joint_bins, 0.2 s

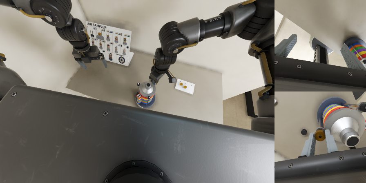R joints 100 5 -110 114 -69 2 140, 413 -48 247, 0 -1 -100, -85 53 0, 25. L joints 116 49 -119 133 -72 7 7, 400 320 317, 0 0 -100, 29 -96 0, 110. Torso joints 878. Base. Camera 108 12 750, 39 8 -92, 20 -98 0

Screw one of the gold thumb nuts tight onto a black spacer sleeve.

125 129 133 127 123 127 187 0 128 128 128 128 128 128 128 255 128 128 128 128
